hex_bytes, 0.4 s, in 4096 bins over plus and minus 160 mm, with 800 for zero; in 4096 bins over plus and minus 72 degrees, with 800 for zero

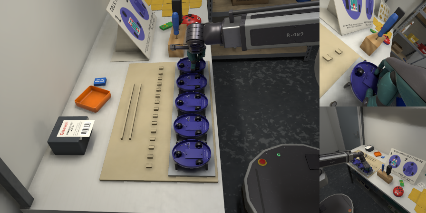R 68 736 1001, 0 100 -5, 8 5 100, 23, tips 16 19 106, 16 77 105, 6 36 86, -9 31 75, -18 31 65. Base. Camera 778, -7 69 72, 100 10 0

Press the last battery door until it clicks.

80A7E578B82880682AC4D7FE8097F38008008008008008007FE8088107F9809838800800800
